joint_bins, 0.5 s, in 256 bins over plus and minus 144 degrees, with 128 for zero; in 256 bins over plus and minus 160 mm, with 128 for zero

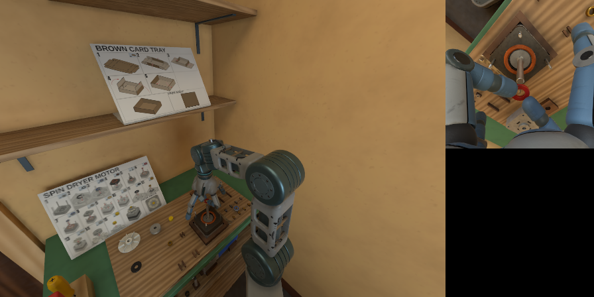R joints 30 -49 -2 114 1 68 -3, 495 9 176, 0 -1 -100, 94 35 0, 15, tips 0 -17 128, 97 0 156, 0 18 127, -98 0 156. Torso joints 584. Base. Camera 24 129 732, 80 -33 -50, -38 -93 0

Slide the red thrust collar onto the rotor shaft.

128 128 129 129 128 126 128 1 128 128 128 128 128 128 128 128 128 128 128 128 128 128 128 128
